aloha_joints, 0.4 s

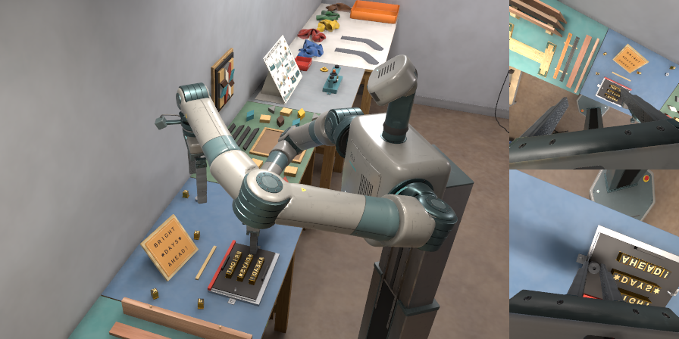R joints 2 56 -39 128 -138 88 73, 333 -333 36, 0 0 -100, 37 93 0, 28. L joints 107 1 -80 78 105 -103 80, 569 -104 544, 0 0 -100, 0 -100 0, 128. Torso joints 935. Base. Camera 729 989 1359, -23 -79 -57, -96 26 3
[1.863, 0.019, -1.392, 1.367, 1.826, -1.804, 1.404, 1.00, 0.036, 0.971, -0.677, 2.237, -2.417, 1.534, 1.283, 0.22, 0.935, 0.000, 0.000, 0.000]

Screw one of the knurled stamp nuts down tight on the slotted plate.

[1.863, 0.019, -1.392, 1.364, 1.825, -1.804, 1.402, 1.00, -0.057, 0.885, -0.525, 2.234, -2.448, 1.615, 1.841, 0.01, 0.935, 0.000, 0.000, 0.000]
